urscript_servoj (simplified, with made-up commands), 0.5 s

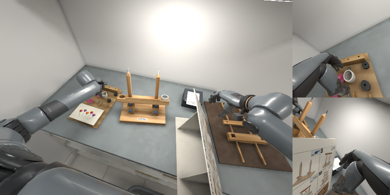R joints 19 68 -33 126 47 -48 28, 556 -187 216, 14 9 -99, 85 49 17, 56, tips 17 10 123, 27 82 124, 6 83 124, -16 83 121. L joints 12 61 -26 88 32 -52 53, 592 489 79, -1 0 -100, -90 -43 1, 55, tips 17 -11 124, 27 -83 125, 6 -83 124, -13 -40 67. Torso joints 693. Base. Head 17 49. Camera 125 23 685, 63 20 -75, 30 -95 0
right: servoj([0.3364, 1.1849, -0.5710, 2.1925, 0.8164, -0.8415, 0.4870])
right: rq_move(107)
right: set_thumb([0.017, 0.010, 0.123])
right: set_index([0.027, 0.082, 0.124])
right: set_middle([0.006, 0.083, 0.124])
right: set_ring([-0.016, 0.083, 0.121])
left: servoj([0.2097, 1.0576, -0.4580, 1.5350, 0.5565, -0.9032, 0.9294])
left: rq_move(108)
left: set_thumb([0.017, -0.011, 0.124])
left: set_index([0.027, -0.083, 0.125])
left: set_middle([0.006, -0.083, 0.124])
left: set_ring([-0.013, -0.040, 0.067])
set_torso([0.693])
set_base([0.000, 0.000, 0.0000])
set_head([0.3042, 0.8536])

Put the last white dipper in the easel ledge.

left: servoj([0.2444, 0.9739, -0.5012, 1.4301, 0.4848, -0.8531, 0.9450])
left: rq_move(106)
left: set_thumb([0.017, -0.010, 0.124])
set_base([0.000, 0.000, 0.0001])
set_head([0.3058, 0.8527])
